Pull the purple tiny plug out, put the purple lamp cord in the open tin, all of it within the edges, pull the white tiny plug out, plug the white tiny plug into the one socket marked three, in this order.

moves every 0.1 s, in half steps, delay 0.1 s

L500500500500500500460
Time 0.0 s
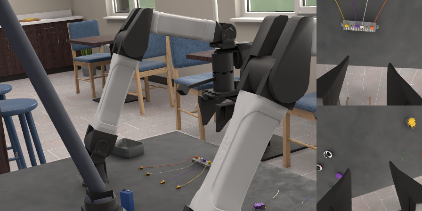C512 R581590460500600501462499593075 L527597598498600499464500593075

L499502498501500497460
L497506493503498492460
L491510486507494483465
L486510476512492474500
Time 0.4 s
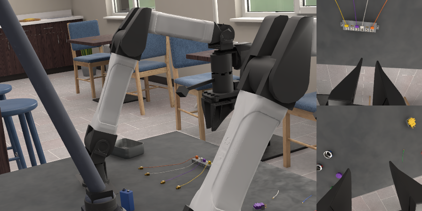C512 R581590460500600501462499593075 L527598597500600500463501593016

L485512467513492467500
L484514466514492464500
L481518465514490464500
L479520466514490464500
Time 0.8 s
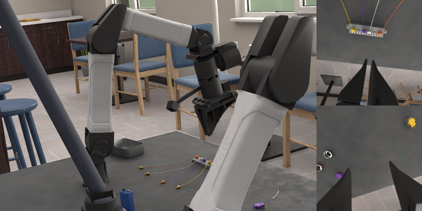C512 R581590460500600501462499593075 L524600591521597509459501591010

L481526469513490467500
L483536473514492469500
L486538480511492477500
L489534485507494483500
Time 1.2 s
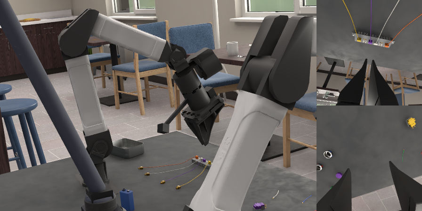C512 R581590460500600501462499593075 L521606586540590518454502589010

L495522494
hold
L497504499
hold
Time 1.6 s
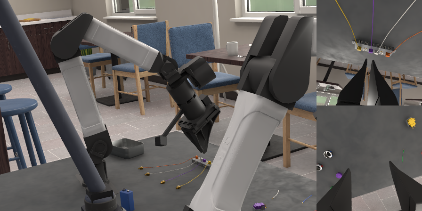C512 R581590460500600501462499593075 L520610585544587521453503588010

hold
L500510500503500501500
L498524501504500505500
L497528499503500507500
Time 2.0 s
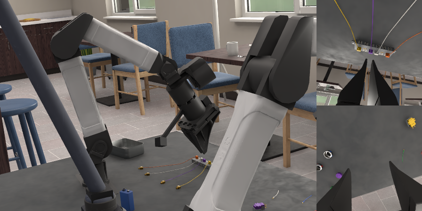C512 R581590460500600501462499593075 L520610585544587522453502588010

hold
hold
hold
L502504504
L503506507500498500500
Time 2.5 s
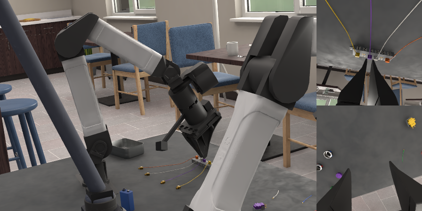C512 R581590460500600501462499593075 L520613585542588522453500588010

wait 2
L501500502
hold
L501502502
L502508499
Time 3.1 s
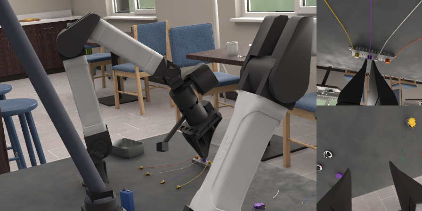C512 R581590460500600501462499593075 L520614585542588523452500588010

L502512495502502499500
L500514496
hold
hold
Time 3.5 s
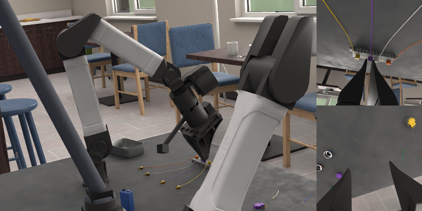C512 R581590460500600501462499593075 L521615585542588523453500588010

hold
L501502502500500500497
L500500504
L501498502
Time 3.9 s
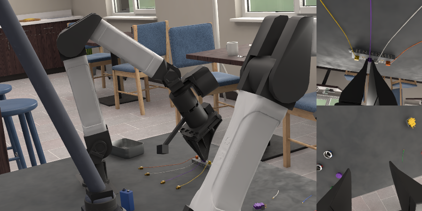C512 R581590460500600501462499593075 L520615585542588523453500588007

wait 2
L501492502
L501484502
L501478502502500499500
L501476502501500497500
L501474502
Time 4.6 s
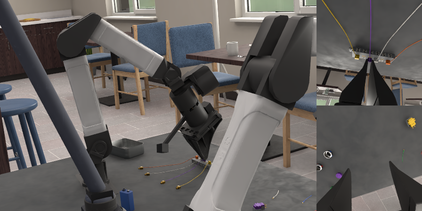C512 R581590460500600501462499593075 L520614585542588523453499588007

L502476499
L501484502
hold
hold
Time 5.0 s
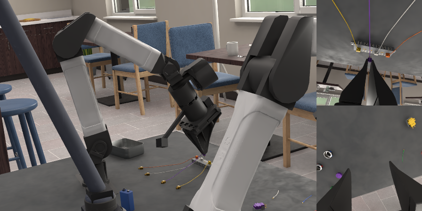C512 R581590460500600501462499593075 L521610585543587523453500588007

hold
L494486492
L482474482
L466454465502496499500
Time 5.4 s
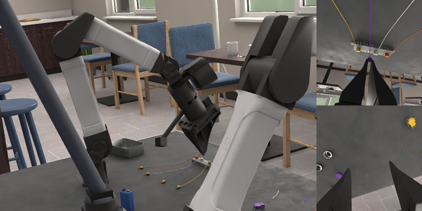C512 R581590460500600501462499593075 L519609584543587523453500588007

L452440450
L439430438500494500500
L429426434500494500500
L423426432500492500500
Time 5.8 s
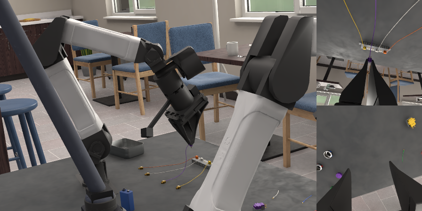C512 R581590460500600501462499593075 L510599574542587524451500587007

L423426435502492499500
L431422444500492496500
L444414458498492492500
L466404479498490486500
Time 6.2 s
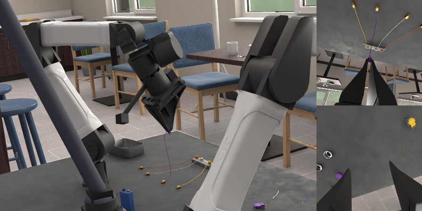C512 R581590460500600501462499593075 L497585563542587525447501585007

L485398501498488481500
L500414524499484483500
L509440542499482489500
L513468560500476496500
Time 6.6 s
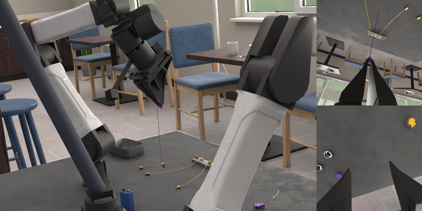C512 R581590460500600501462499593075 L495569563549583528441508581007

L515484573501472502500
L513494587502468504500
L509496598502464504500
L501496608500462504500
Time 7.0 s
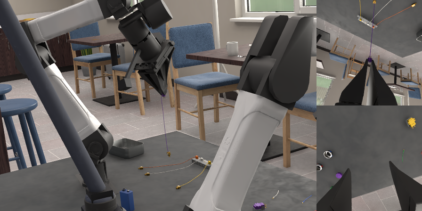C512 R581590460500600501462499593075 L497566577542583537427506568007

L492496613500460504500
L479500614500460504500
L467502609498462505500
L455500606498464505500
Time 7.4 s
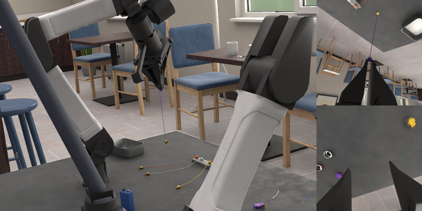C512 R581590460500600501462499593075 L494566601526584547410503543007

L448498600497464504500
L436498594497464504500
L430500591497464504500
L423500585497466504500
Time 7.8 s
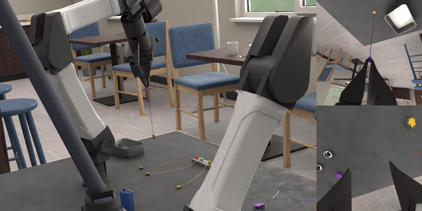C512 R581590460500600501462499593075 L485566616513586550403501523007

L422498579497468504500
L424498565499472503500
L430498553499474503500
L439498540498480501500
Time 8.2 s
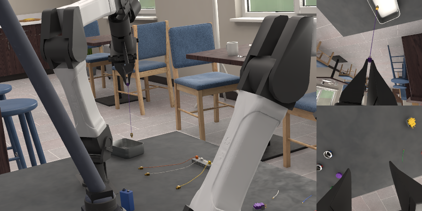C512 R581590460500600501462499593075 L470566630501587550400499503007

L452498534498484501500
L465498523500488500500
L476498516500492500500
L488498508
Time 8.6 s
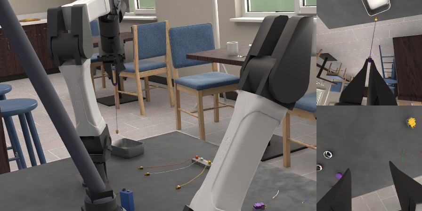C512 R581590460500600501462499593075 L462566635495587549400498492007

hold
hold
hold
hold
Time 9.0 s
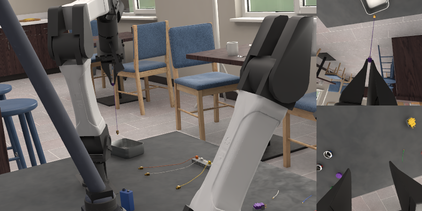C512 R581590460500600501462499593075 L461566635494587549400498491007

hold
hold
hold
hold
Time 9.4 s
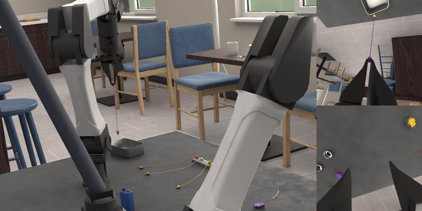C512 R581590460500600501462499593075 L461566635494587549400498491007

hold
hold
hold
hold
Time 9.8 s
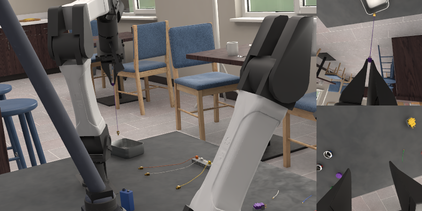C512 R581590460500600501462499593075 L461566635494587549400498491007

hold
hold
hold
L502510499
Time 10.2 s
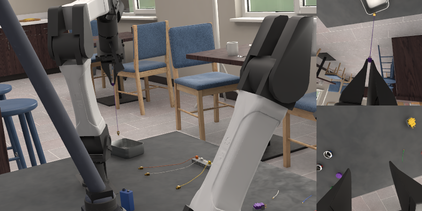C512 R581590460500600501462499593075 L461566635494587549400498491007

L504522494
L507544481
L511560468
L522568454
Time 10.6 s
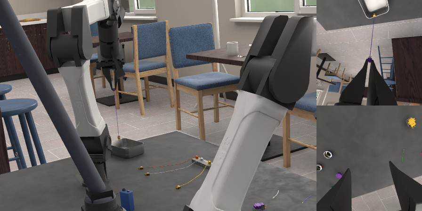C512 R581590460500600501462499593075 L461572633494587549400498492007

L526568448
L520570459
L507576477
L493578503
